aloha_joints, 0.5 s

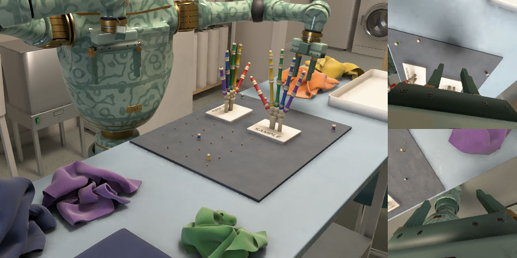R joints 125 44 -88 126 -105 116 -135, 381 -156 1040, 0 0 -100, 0 -100 0, 110. L joints 110 86 -93 92 -116 114 -106, 437 514 947, 2 -18 -98, 96 26 -3, 41. Torso joints 241. Base. Camera 1374 -590 1391, -74 52 -43, 56 83 2
[1.921, 1.504, -1.615, 1.602, -2.032, 1.990, -1.845, 0.38, 2.184, 0.768, -1.544, 2.202, -1.828, 2.017, -2.359, 1.00, 0.241, 0.000, 0.000, 0.000]

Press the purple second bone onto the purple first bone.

[1.889, 1.100, -1.753, 1.200, -1.997, 1.789, -1.770, 0.29, 2.187, 0.769, -1.542, 2.202, -1.825, 2.020, -2.360, 1.00, 0.240, 0.000, 0.000, 0.000]
